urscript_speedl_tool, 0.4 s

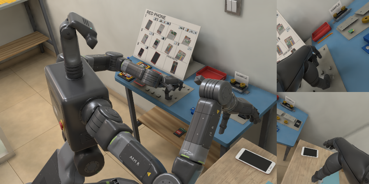R 239 746 755, 0 100 0, 89 0 46, 96, tips 15 -12 123, 21 106 124, 4 106 125, -13 107 122, -28 104 102. L 72 982 1243, 14 98 12, -73 18 -65, 37, tips 16 -11 114, 15 -83 115, 6 -43 74, -10 -40 66, -21 -39 59. Base. Camera 993, -7 60 79, 99 12 0

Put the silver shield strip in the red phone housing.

speedl(in_tool([0.000, 0.001, 0.001, 0.00, 0.00, 0.00]), a=5) # right
rq_move(0) # right
set_thumb([0.000, 0.000, 0.000]) # right
set_index([0.000, 0.000, 0.000]) # right
set_middle([0.000, 0.000, 0.000]) # right
set_ring([0.000, 0.000, 0.000]) # right
set_little([0.000, 0.000, 0.000]) # right
speedl(in_tool([0.000, 0.000, -0.020, -0.03, -0.01, 0.00]), a=5) # left
rq_move(177) # left
set_thumb([-0.004, -0.027, -0.018]) # left
set_index([0.004, 0.020, -0.018]) # left
set_middle([0.000, 0.000, 0.000]) # left
set_ring([0.000, 0.000, 0.000]) # left
set_little([0.000, 0.000, 0.000]) # left
set_base([0.000, 0.000, 0.000])
